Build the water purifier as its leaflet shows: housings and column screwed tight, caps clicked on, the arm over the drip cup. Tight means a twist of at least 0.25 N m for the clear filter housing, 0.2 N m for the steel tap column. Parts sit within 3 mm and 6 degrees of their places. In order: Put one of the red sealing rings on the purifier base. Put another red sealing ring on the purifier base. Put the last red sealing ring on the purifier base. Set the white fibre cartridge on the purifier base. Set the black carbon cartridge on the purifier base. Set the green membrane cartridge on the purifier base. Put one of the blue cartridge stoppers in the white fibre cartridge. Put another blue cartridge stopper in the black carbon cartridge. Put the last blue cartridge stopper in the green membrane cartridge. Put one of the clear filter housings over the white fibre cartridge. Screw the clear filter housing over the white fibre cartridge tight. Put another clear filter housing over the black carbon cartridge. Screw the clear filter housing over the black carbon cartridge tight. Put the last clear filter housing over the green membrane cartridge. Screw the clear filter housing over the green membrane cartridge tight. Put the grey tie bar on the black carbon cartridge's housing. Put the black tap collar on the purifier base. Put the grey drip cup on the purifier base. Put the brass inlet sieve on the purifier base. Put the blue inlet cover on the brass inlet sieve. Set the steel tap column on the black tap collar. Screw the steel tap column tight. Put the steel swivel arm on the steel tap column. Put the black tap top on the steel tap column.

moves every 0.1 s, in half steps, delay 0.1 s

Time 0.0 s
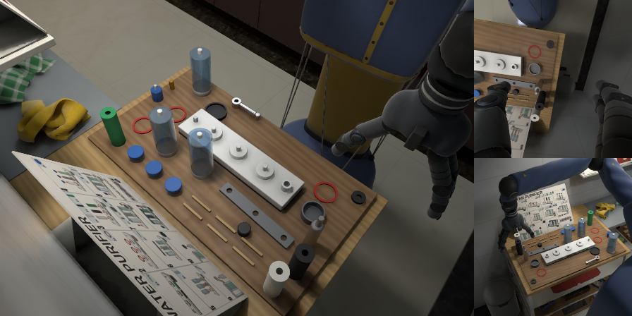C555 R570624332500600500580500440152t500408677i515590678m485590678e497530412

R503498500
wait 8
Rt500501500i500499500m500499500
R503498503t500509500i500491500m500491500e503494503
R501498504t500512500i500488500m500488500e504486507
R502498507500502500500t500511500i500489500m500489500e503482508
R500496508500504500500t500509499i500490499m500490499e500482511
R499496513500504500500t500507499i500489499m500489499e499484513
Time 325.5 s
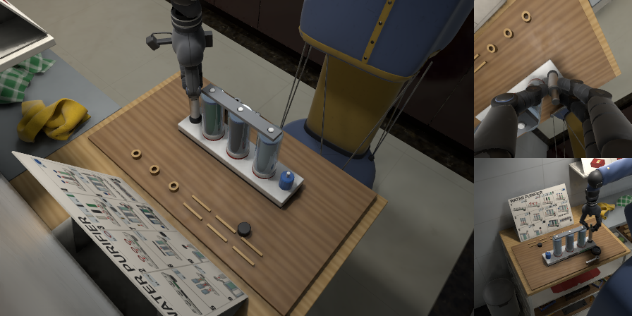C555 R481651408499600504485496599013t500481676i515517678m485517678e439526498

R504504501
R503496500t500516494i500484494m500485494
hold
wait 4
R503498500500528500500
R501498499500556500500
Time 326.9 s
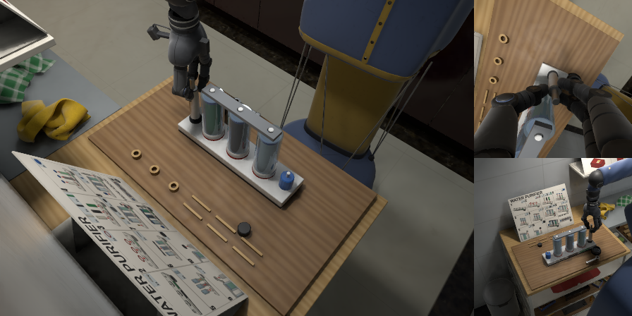C555 R480652408502600503547497588013t500481676i515517678m485517678e436531500

R501498501500566500500
R501498501500568500500e492516511
R501498501500562500500
R503498500500538500500
R503498500
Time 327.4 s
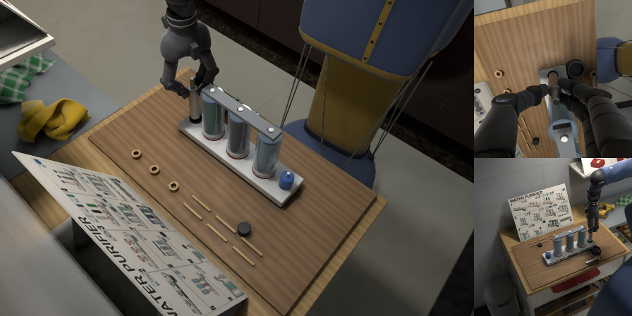C555 R480652409503600501588497547013t500481676i515517678m485517678e435534503

hold
hold
R506498500500500503500t500508497i500492497m500493497
R506498500497500506500t500501500i500499500m500499500
R506496500t500499500i500502500m500502500
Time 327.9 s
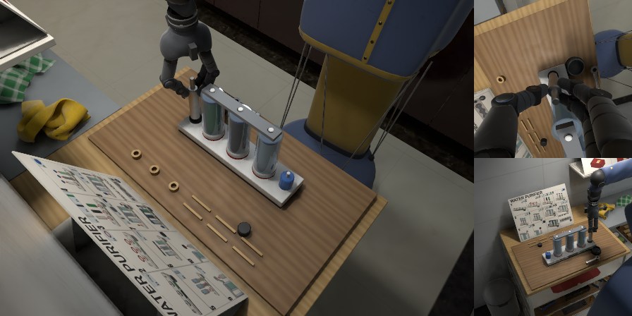C555 R480652409501600501589499545014t500480676i515517678m485517678e435533502

R506494500t500498500i500503500m500503500
R504484499t500497500i500504500m500504500
R503472500t500495500i500506500m500506500
R503462500t500495500i500506500e507482513
R504460501499494501500t500504500i500497500m500496500
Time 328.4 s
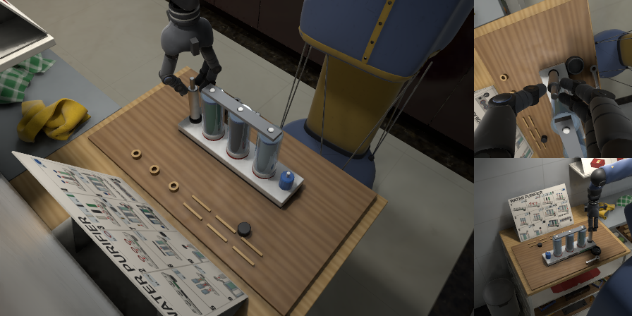C555 R480647408501600500589500545026t500475677i515524678m485523678e436531504

R510464498499460501500t500505499i500496499m500497500
R514474497501422501500t500503500i500497500m500498500e510482498
R513484498501406501500t500502499i500498499m500499499e511482497
R509494503500402500500t500501500i500499500m500499500e507488504
R504496507500402500500t500502500i500498500m500498500e503494508
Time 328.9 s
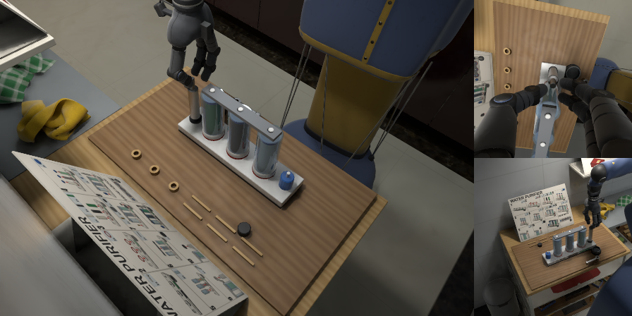C555 R482641408500600500542500591018t500479676i515520678m485520677e439525504

R503496506500402500500t500507498i500495499m500495499e502496507
R503498506500404500500t500500501i500500501m500500501
R503498506499406501500t500501500i500499500m500499500e502494507
R501498504499408501500t500498501i500501501m500501501
R500496503500408500500i500499500m500499500e503494508
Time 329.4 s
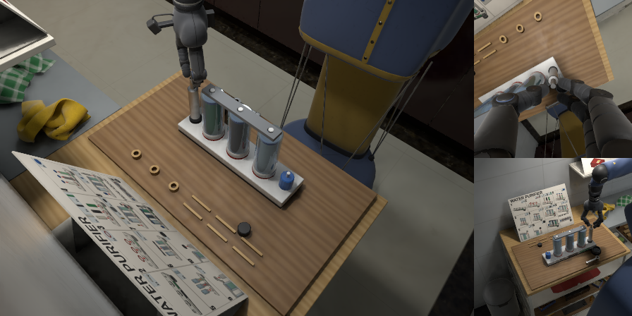C555 R482641410500600500455500589014t500482676i515518678m485518678e440523505

R499498504500408500500
R499500504500408500500e502496507
R499504501500406500500t500504500i500495500m500495500
R497506500499406501500e500498503
R499506501499412501500t500504500i500495500m500495500
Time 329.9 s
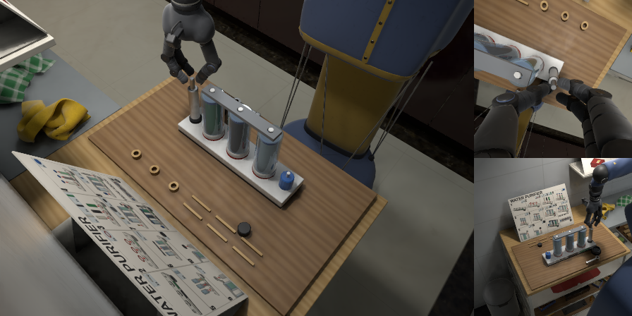C555 R481643410500600500403500522008t500484676i515515678m485514678e442521506

R501502501500444500500t500499500i500495500m500495500
R501500501500478500500t500499500i500495500m500495500
Ri500499500m500495500
Rt500502499i500498499m500499499
R503496500500506500500t500506498i500496498m500498498
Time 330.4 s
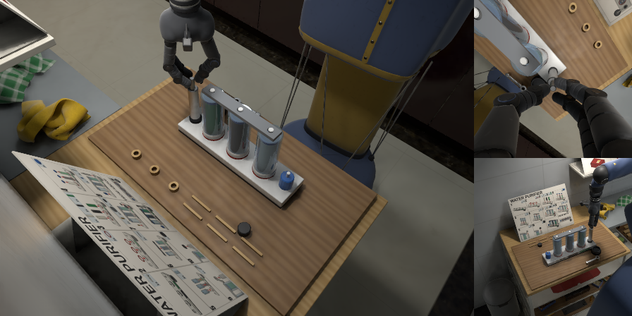C555 R480643411500600500400500497004t500483676i515512678m485508678e441521506

R506496500500536500500t500507498i500495498e497504500
R508498500500572500500m500498499
R507498498500590500500i500494498e493512499
R507498498500594500500t500506498i500493497m500498499
R507496498500596500500t500507497i500492497m500497499
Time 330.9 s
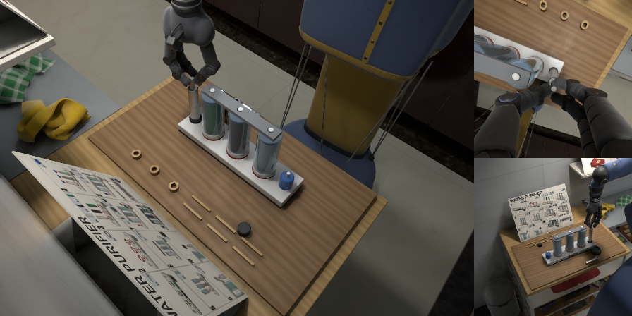C555 R481643410500600500417500556000t500486676i515511678m485506676e441522506

R507498498500594500500t500508496i500491496e493514499
R507498498501594499500t500509496i500490496m500496499
R507496498501594499500t500510495i500489495m500496498e494510497
R506496497500594500500m500497499
R506496497500594500500
